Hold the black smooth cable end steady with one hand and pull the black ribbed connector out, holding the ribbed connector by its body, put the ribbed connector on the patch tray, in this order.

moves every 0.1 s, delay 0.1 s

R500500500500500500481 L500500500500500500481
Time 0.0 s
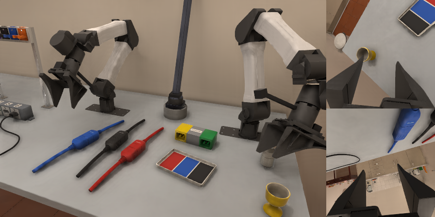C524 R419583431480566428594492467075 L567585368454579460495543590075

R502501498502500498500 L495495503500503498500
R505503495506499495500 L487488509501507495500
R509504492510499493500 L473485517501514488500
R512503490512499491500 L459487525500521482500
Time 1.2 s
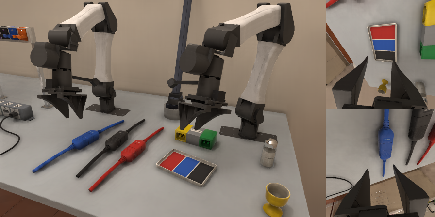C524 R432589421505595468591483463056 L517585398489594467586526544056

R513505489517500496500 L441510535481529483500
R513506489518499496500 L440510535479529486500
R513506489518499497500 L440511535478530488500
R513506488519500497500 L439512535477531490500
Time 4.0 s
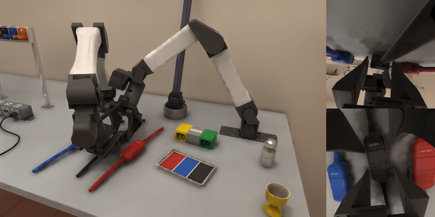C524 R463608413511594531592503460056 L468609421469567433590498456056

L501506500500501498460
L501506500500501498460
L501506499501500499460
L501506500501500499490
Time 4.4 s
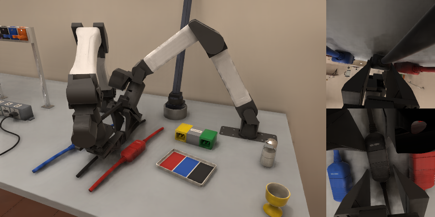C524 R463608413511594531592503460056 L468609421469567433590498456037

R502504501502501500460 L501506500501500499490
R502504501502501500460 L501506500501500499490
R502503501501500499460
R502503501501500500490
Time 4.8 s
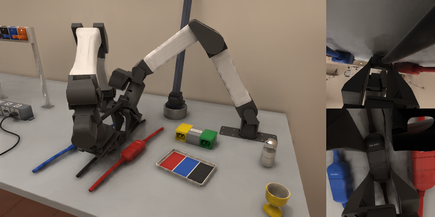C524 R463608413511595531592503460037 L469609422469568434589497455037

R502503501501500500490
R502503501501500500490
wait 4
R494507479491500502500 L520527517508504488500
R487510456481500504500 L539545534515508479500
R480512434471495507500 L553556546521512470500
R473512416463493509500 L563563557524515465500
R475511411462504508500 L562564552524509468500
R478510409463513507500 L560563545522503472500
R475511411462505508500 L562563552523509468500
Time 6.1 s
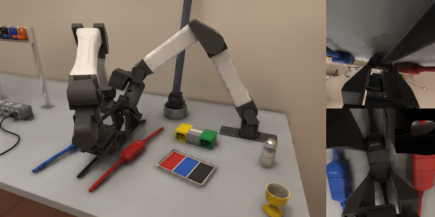C524 R462609412510595530592502462037 L469609423469569434589496454037

R473511413461492509500 L564565559525516464500
R476510413462499508500 L562563553524512467500
R478509413463512507500 L560562547523504471500
R476508415463505508500 L562563553524509468500
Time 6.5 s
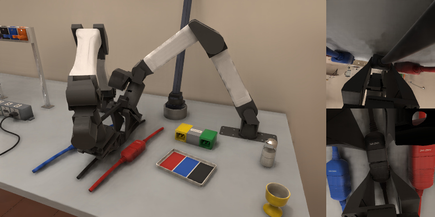C524 R462609411510595530592503460037 L469609422469568434589497455037

R475509418462492508500 L564564560525516464500
R477507418463499507500 L562563554524512467500
R480506418465512506500 L560562547523504471500
R478506421465505507500 L562563553524509468500
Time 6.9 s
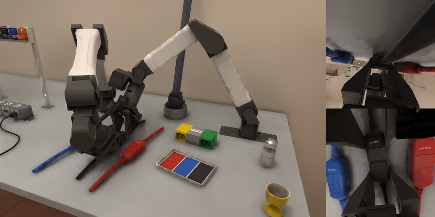C524 R461608410511595529591502459037 L469609422469568434589497455037

R477506425465490508500 L564564560525516464500
R481506426466497507500 L562563554524511467500
R490505438474514503500 L559562544522502473500
R495507457483517501500 L558562541522501473500
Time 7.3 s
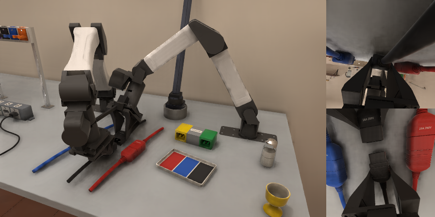C524 R458608399509599512591497458037 L469609423469569434589497454037

hold
hold
L558562542521506470500
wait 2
R498504488495500501500 L529532521511503485529
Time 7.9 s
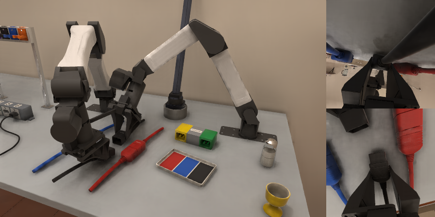C524 R458608396510599509586496449037 L469609423469568434591500458037

R499501498499500500500 L506506504502501497500
R500501500 L501501501500501499500
R500501499499500501500 L503501503501501498500
L505492508
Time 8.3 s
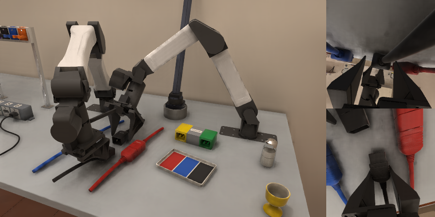C524 R458607397511599510586496449037 L468608422469566432591501458066

L507478510
R499496497 L513463508504499500500
R500490497499501500500 L522454501506497501500
R506481496498503500500 L536459491507495500500
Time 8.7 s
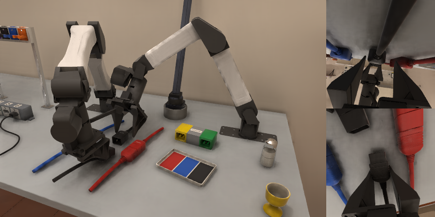C524 R458607397511599510586496449037 L473603423472568432591496459066

R515474494497505500500 L549470481509494499500
R526472493497508499500 L560483472509492498500
R537473492496511497500 L564490469508492498500
R544476492496513496500 L563493471507494499500
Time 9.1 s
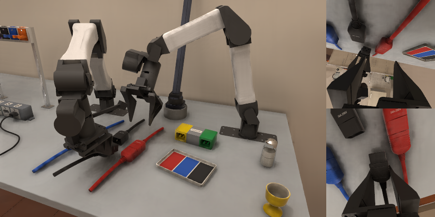C524 R465601395511599509582496442037 L492590414479575438595500468066

R547478492497514496500 L563494471507496500500
R548481492498514496500 L561493471505496502500
R548484492499514495500 L560493470503496502500
R548488493500514494500 L559494470502497503500
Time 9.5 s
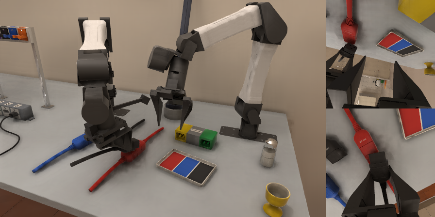C524 R482595393517599503569491428037 L516588402483579442597503475066

R548493494502514494500 L559495469500497503500
R547497494503513495500 L559495470498498503500
R548500493504513495500 L560495469497498503500
R549501492505513495500 L560496469496498502500
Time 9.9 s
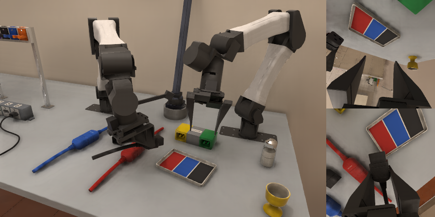C524 R500592390523597502554489417037 L539585389482578440598506479066

R548503493506513495500 L559496469494498501500
R542506494506511496500 L558496470492498500500
R535511496506509497500 L559496469491498499500
R525514497505506498500 L553496472491499498500
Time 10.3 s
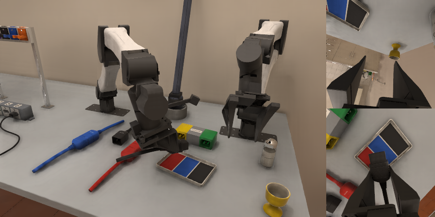C524 R516594388528596504539492408037 L562582377484572432598506483066

R516514499505504499500 L546496475492499498500
R510509500 L535497481494499498500
L525499486496499498500
R503500499500500499500 L513501493
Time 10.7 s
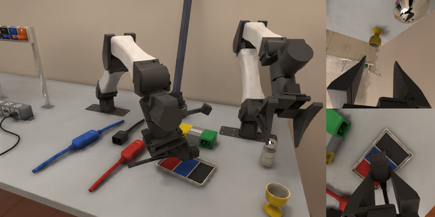C524 R520599388528596507535497406037 L579580368488565425599501486066

L506501496
L501501498499501500500
hold
hold
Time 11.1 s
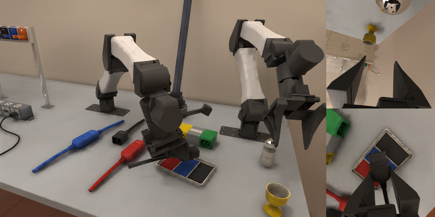C524 R520599388528596507535497406037 L581580367489564424599500486066

R504506499503501498500
R504512499506502497500
R504516500507503497500
R502517500506503498500
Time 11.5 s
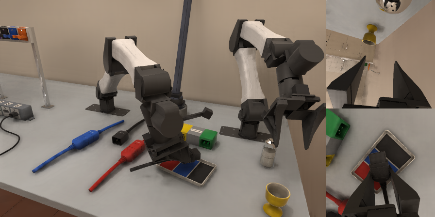C524 R521603388530595512533502406037 L581580367489564424599500486066

R500517498504502498500
R499518498503502499500
R498514499503502499500
hold
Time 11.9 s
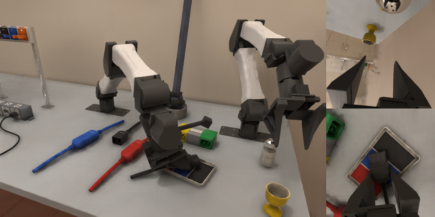C524 R521607387532594514531503405037 L581580367489564424599500486066

hold
hold
R500508501502501500515
hold
R499508501
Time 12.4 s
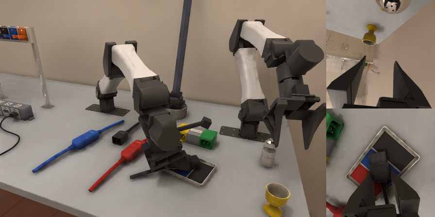C524 R521607387532594514531503405050 L581580367489564424599500486066

hold
R500499501501500500500
R500484500499500499500
R498467501495500497500
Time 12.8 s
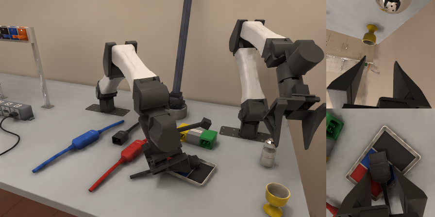C524 R521606387532594514531504405052 L581580367489564424599500486066

R495453505490500493500
R489446513485500489500
R482452521481500484500
R479465527480500483500
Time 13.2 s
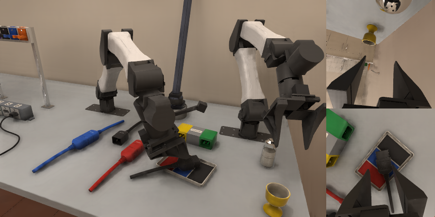C524 R518592390541591502530488405052 L581580367489564424599500486066

R480479527483499486500
R486489522488499491500
hold
R497498506
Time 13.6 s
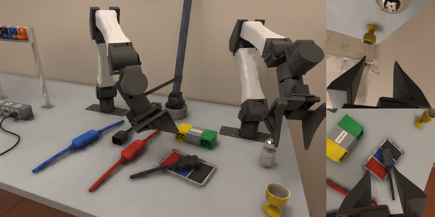C524 R512584398555582484527464410052 L581580367489564424599500486066

R499497502499499499500
hold
hold
hold
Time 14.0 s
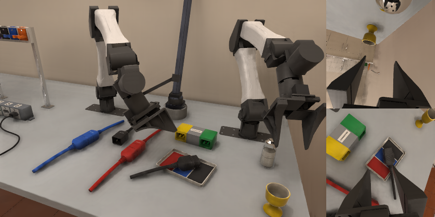C524 R511585399555582484527464411052 L581580367489564424599500486066

hold
hold
hold
hold
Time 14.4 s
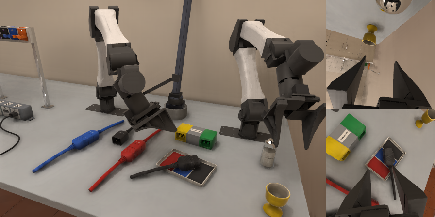C524 R511585399555582484527464411052 L581580367489564424599500486066

hold
hold
hold
hold
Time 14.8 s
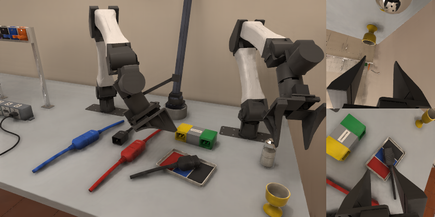C524 R511585399555582484527464411052 L581580367489564424599500486066

done
